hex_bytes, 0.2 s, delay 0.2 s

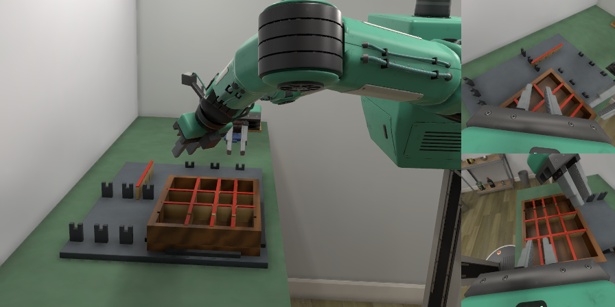R 26 353 1189, -4 64 -77, -100 -1 4, 21. L -90 333 1102, -45 71 54, 76 0 65, 27. Base. Camera 510, 1 29 96, 100 -4 0

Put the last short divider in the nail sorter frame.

7267A2769800800800CF99268049E96DA7A9948C17800800800
